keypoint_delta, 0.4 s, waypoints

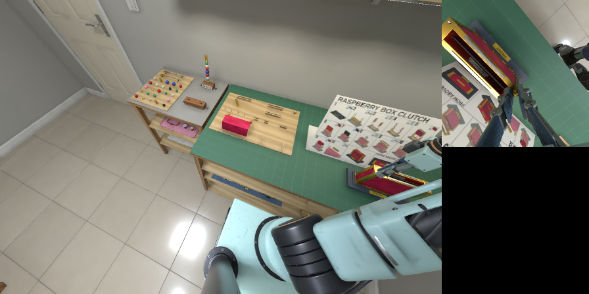R 659 562 224, 0 100 0, -77 0 -64, 13. Base. Camera 720, 0 85 52, 100 0 0

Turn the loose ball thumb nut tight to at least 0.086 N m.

R500500501493500474505500526 B500500500
